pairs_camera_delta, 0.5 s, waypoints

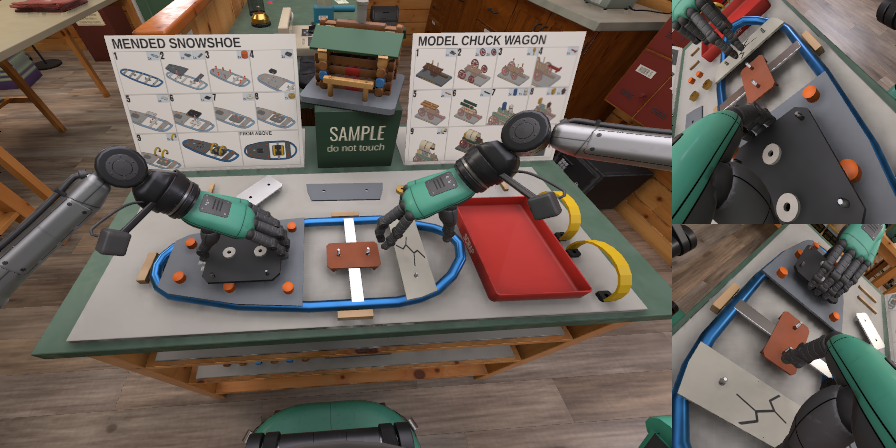R 143 27 476, 0 64 77, -100 5 -4, 96, tips 15 -12 123, 23 102 126, 7 107 125, -10 40 66, -21 39 60. L -165 58 476, -1 63 77, -100 4 -5, 96, tips 16 22 117, 21 -119 115, 4 -119 119, -13 -119 115, -28 -110 98. Base. Head -3 43. Camera 1278, 1 -63 -78

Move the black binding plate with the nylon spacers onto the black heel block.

R: position x=+0 y=+19 z=+20 grip=-23 thumb thumb_x=+0 thumb_y=+17 thumb_z=+2 index index_x=+1 index_y=-11 index_z=+0 middle middle_x=+0 middle_y=-14 middle_z=+0 ring ring_x=+0 ring_y=+0 ring_z=+0 little little_x=-1 little_y=+0 little_z=-1 | L: position x=+1 y=+1 z=+0 rotation rx=+0.0 ry=-0.6 rz=-0.8 thumb thumb_x=-1 thumb_y=+1 thumb_z=-1 index index_x=+0 index_y=-1 index_z=-1 middle middle_x=+0 middle_y=-1 middle_z=-1 ring ring_x=+0 ring_y=-1 ring_z=-1 little little_x=+0 little_y=-3 little_z=-2 | base forward=+0 left=+0 turn_left=+0.0 | head pan=-0.5 tilt=-0.1
